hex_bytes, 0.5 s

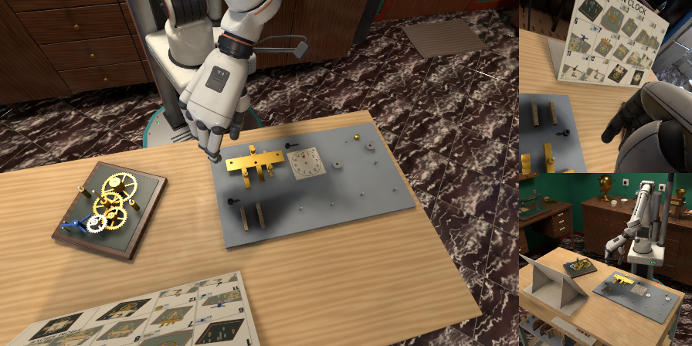R -51 521 362, -2 100 -2, -48 -2 -88, 30, tips 22 31 176, 22 102 178, 9 62 106, -14 57 94, -31 56 85. Base. Camera 661, 4 87 49, 100 -5 0

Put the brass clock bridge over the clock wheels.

9DD577A9780A8014A2C7A800800800800800800800800800800800800800800800800800800
